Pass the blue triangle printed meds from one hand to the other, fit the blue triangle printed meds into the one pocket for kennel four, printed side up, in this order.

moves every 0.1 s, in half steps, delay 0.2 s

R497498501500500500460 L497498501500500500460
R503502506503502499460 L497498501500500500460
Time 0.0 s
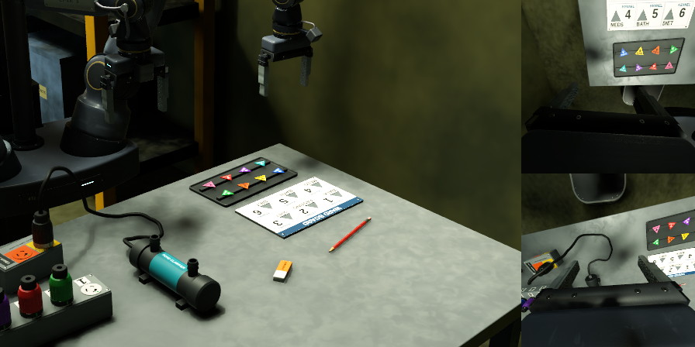C526 R443668659500600500580500561110e366608676 L519679730500600500420500439110e451608767

R516506516505506498460 L500500500500500500460
R536512529508512498500 L501502498500500500460
R557520545513518498500 L503506499500502500460
R571524558518524496460 L505508498500502500460
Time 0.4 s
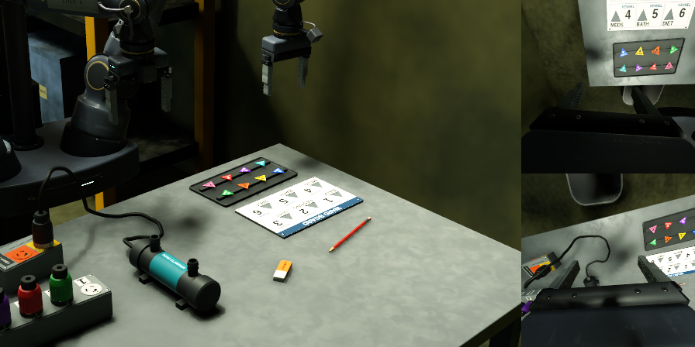C526 R445669661500600503581498558102e367609676 L520679730499600500420500440082e451608766

R579528564521526496460 L508512498500502500473
R581530565522528494470 L511514497
R581532563522530494500 L513516498501502498500
R580532562523530492500 L514518496499504497500
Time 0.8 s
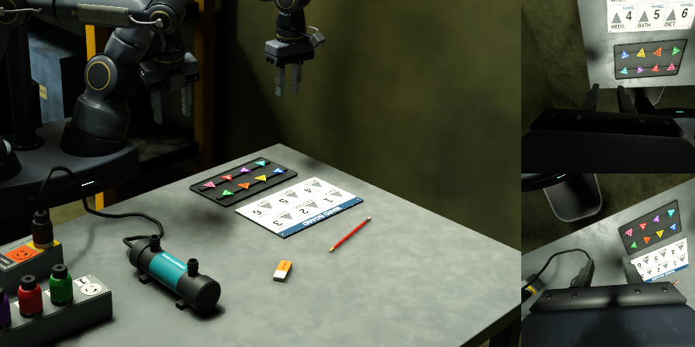C526 R462675674504599516590490542045e380615677 L522682729499600500419499441033e453609765

R575530558522530494500 L516522495500504500500
R572530556523530495500 L519522495500504500500
R572532556524530493500 L519524495500504500500
R564530549524530493500 L519524495500504500500
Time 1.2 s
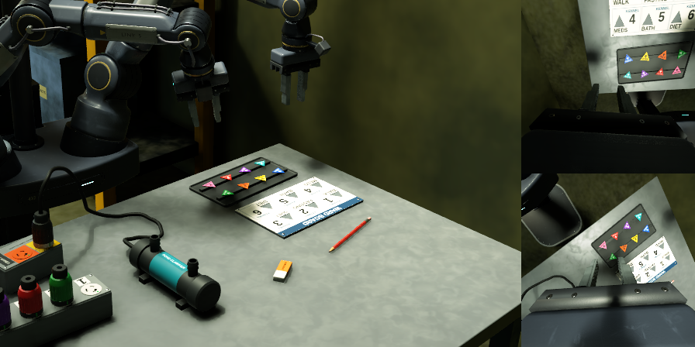C526 R479682687513595530597481518036e392625679 L525687729499600500418500443033e456610763

R561530547523530495500 L516524495500504500500
R558530544522530494500 L516520495
R556532543523530492500 L516520495499502497500
R552530538523530492500 L514518496499504497500
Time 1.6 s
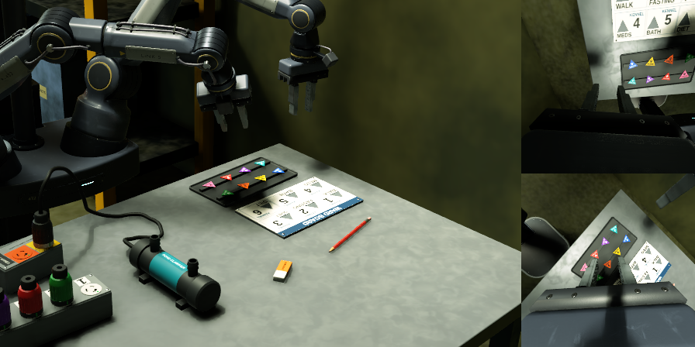C526 R494690698524588542597477492036e401634680 L530692727499600500416500445033e461613761

R548530533523530495500 L514516496500504500500
R544530531523530495500 L514514496
R539530529522530494500 L511516497500502500500
R536530527522530494500 L508514498
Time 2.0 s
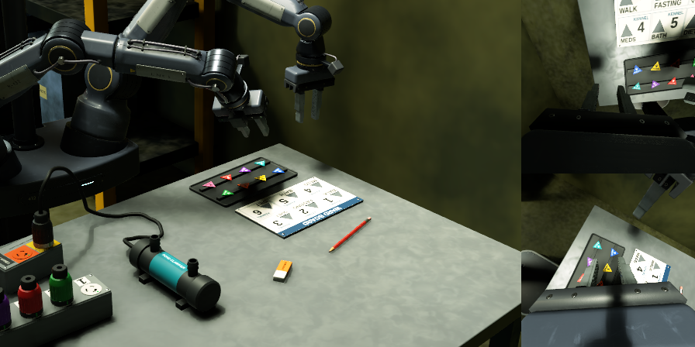C526 R505697706537579549592477467036e405640681 L534696726500600500415500447033e465616759

R533530523523532495500 L508512498498502499500
R531532519523532495500 L508510498
R525532516522530494500 L506508497501502498500
R522532514522530494500 L504506497
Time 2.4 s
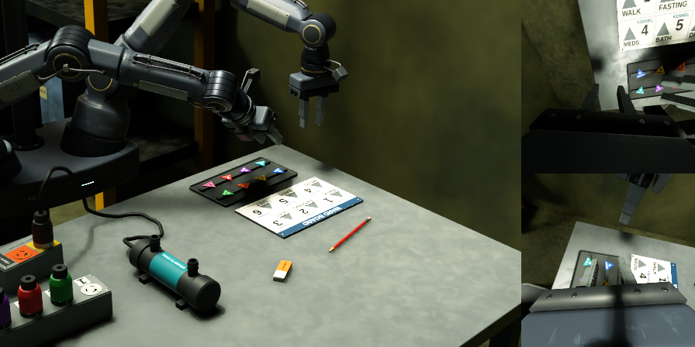C526 R514704711551569552581482444036e407644681 L537700726500600500415499448033e468618757

R517530510523530495500 L503506499500502500500
R514532508523530495500 L504504500
R511530504522530494500 L503502499
R505526503519526495500 L500502500
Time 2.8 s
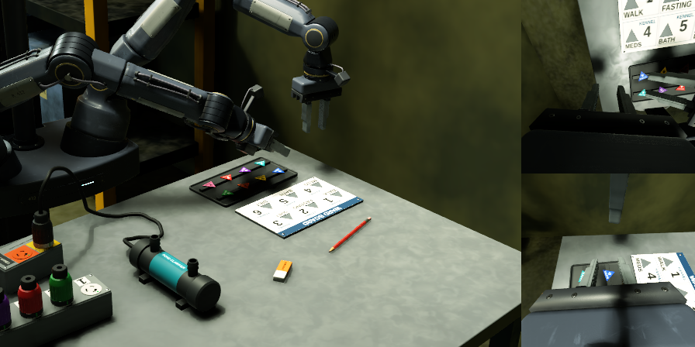C526 R519711714565558549565491425036e408646679 L538702726500600500414500449033e469619756

R502520501515518497500
R500510500508510498500
L498498499
hold
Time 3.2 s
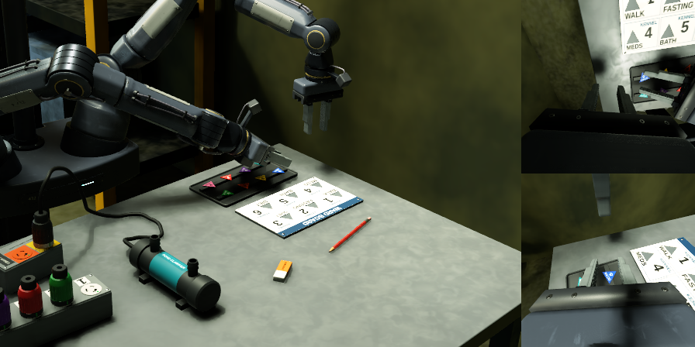C526 R521717714574550544551500414036e409651673 L539702725500600500414500449033e470620756

L497498501
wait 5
R496496500 L496496500
R495496502
L496496500
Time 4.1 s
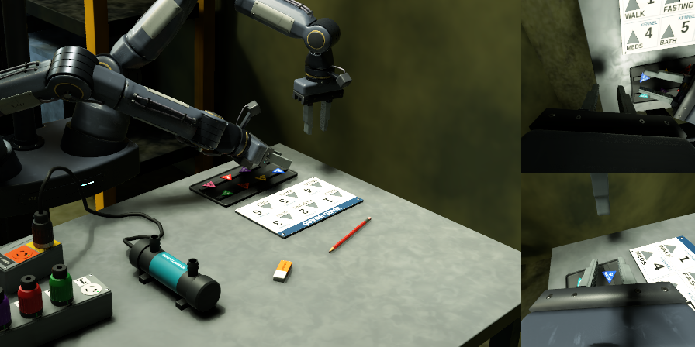C526 R521717715575550544551500414036e409652672 L539702725500600500414500449033e470620756

hold
hold
R497504501
R497512501500502500500
R498518499
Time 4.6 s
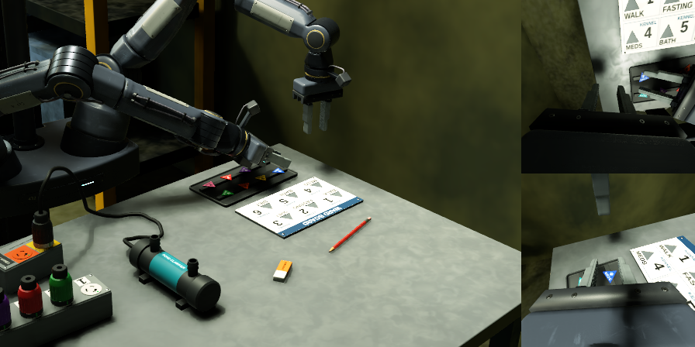C526 R520717715575549544551500414036e408651672 L539702725500600500414500449033e470620756

R497518501
R498514499501500498500
R497510501
R497508501
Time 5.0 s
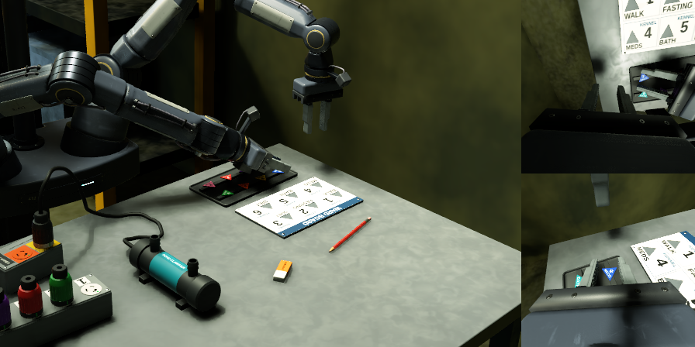C526 R521721715575550543550500413036e409654671 L539702725500600500414500449033e470620756

R497504501
hold
hold
R497496501500500500497
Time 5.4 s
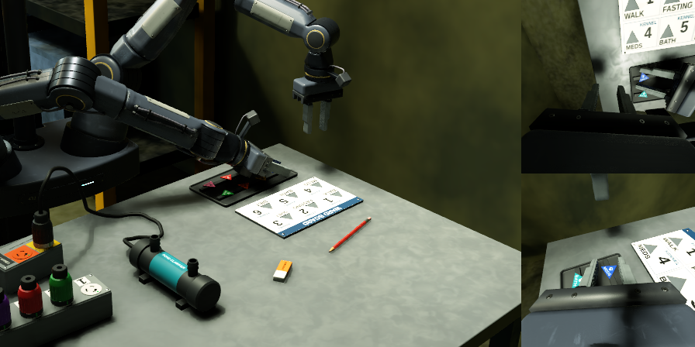C526 R521722715575549544550500413036e410656670 L539702725500600500414500449033e470620756

hold
hold
hold
R496498500500500500497
R496498500500500500497
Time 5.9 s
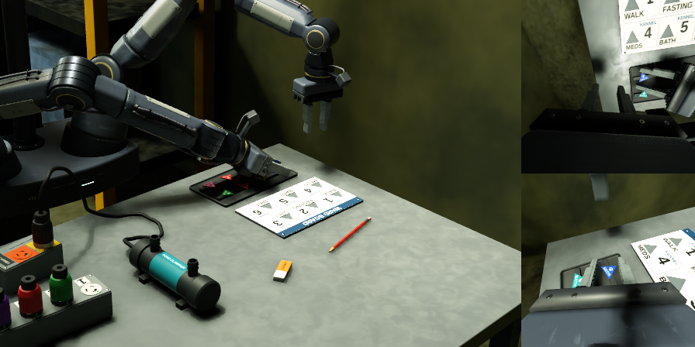C526 R521722715575549544550500413036e410656670 L539702725500600500414500449033e470620756

R497498501
R497498501500500500497
hold
R497498501500500500497
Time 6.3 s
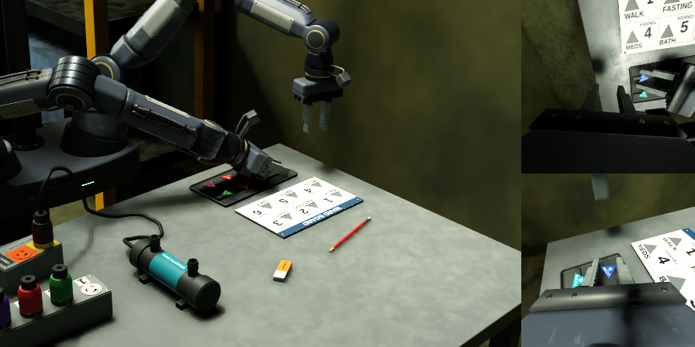C526 R520722715575549544550500413030e410656670 L539702725500600500414500449033e470620756

L496498500
R497490501500500500497 L490500497
R497480501 L482504492
R497464501 L469508485
R496456500 L461510480500502500500
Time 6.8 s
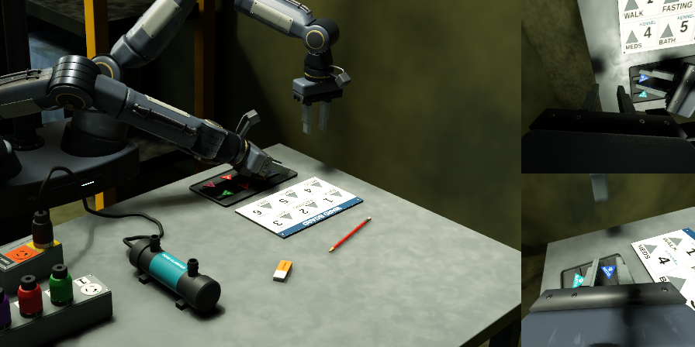C526 R521722715575549544550500413029e410655671 L538702725500600500414500449033e470619756

R497460498 L460512478
R497472501 L463512480
L473508487
R497494501 L483502493
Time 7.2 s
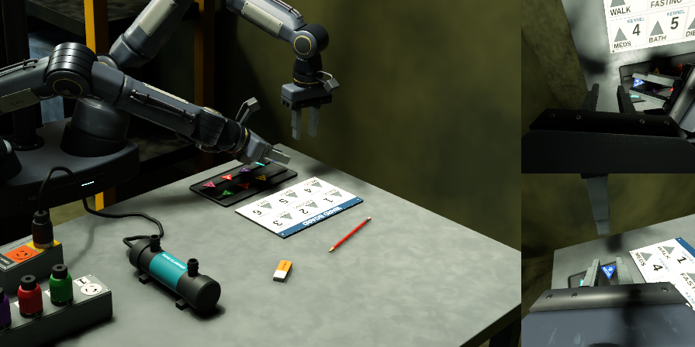C526 R520714715575549544550500413029e408649673 L531705721500600500413500450033e467617756

L490500497
hold
hold
L488500493
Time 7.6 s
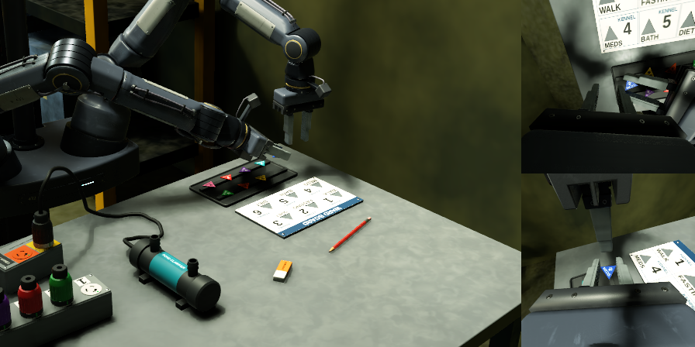C526 R520712715575549544550500413029e408648674 L527707719500600500413500450033e465616756

L476502486
L465502481
L462504481
L464506482501498498500
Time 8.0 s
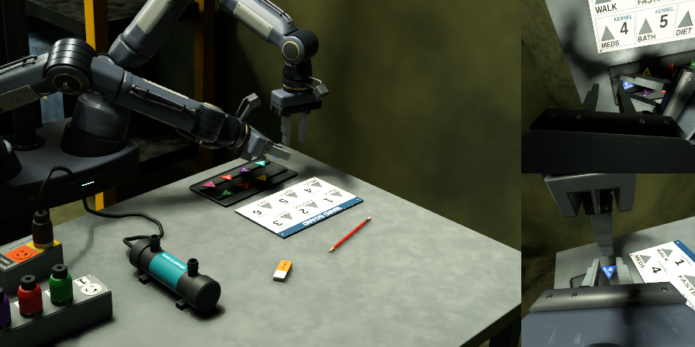C526 R520712715575549544550500413029e407648674 L525707717500600500413500450033e465616756

L468510484
L476514486
L484516491
L489516496
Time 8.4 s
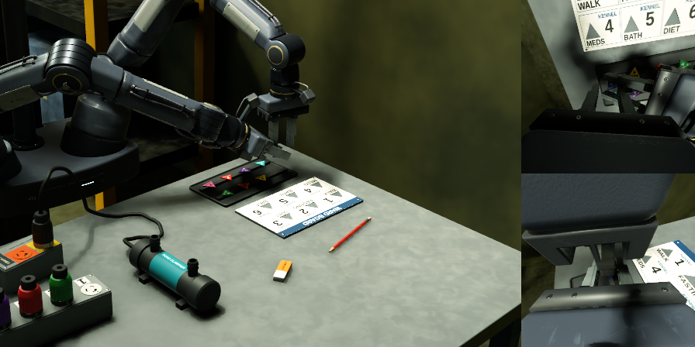C526 R520712715575549544550500413029e408648674 L518709713501600501414501449033e462614756

L494514499
L496508500
L497504501500498500500
hold
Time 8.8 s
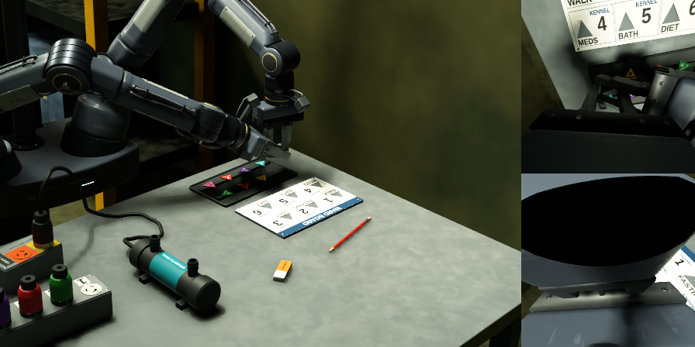C526 R520712715575549544550500413029e408648674 L516713712500600501414501449033e463614755

hold
L498498499500500500497
hold
hold
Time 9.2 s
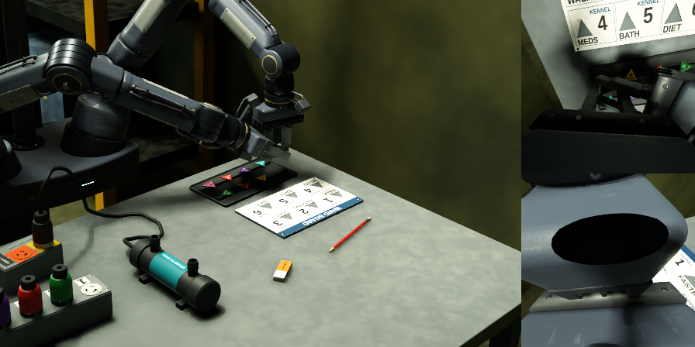C526 R520712715575549544550500413029e408648674 L516713712500600501414501448033e463614755

hold
L497498501500500500497
hold
L497498501500500500497
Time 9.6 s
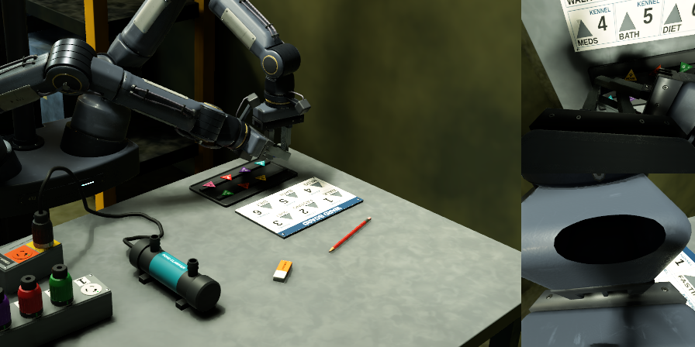C526 R520712715575549544550500413029e408648674 L516713712500600501414500448027e463614754

hold
L496498500500500500497
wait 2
L497498501498500499497
hold
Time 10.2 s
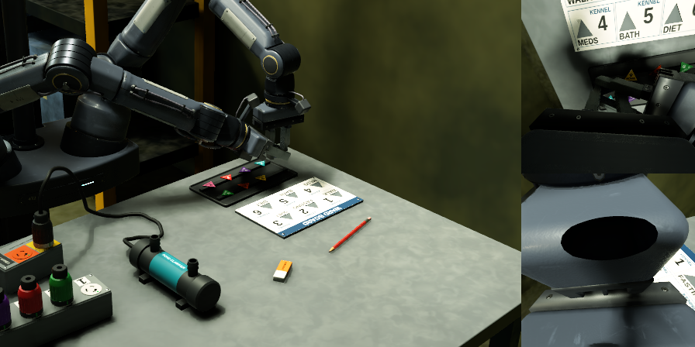C526 R520712715575549544550500414029e407648674 L516714712500600501414500448025e463615754

L497498501500500500500
L496498500
R498498499501500498515
hold
hold
